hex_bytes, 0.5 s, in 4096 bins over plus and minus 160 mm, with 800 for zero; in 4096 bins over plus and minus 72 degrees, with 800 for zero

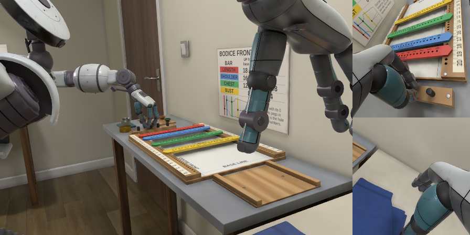R 140 95 347, 0 100 0, 93 0 36, 119, tips 21 -14 152, 30 130 154, 6 130 155. L -159 324 1425, 1 100 1, -87 0 50, 2, tips 22 -47 152, 30 -67 154, 6 -71 154. Camera 363, -1 20 98, 100 6 0

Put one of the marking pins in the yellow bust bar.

8008008008008008000008008008008008008008008008008916DA64E800800800FEC800800800800800800800800800
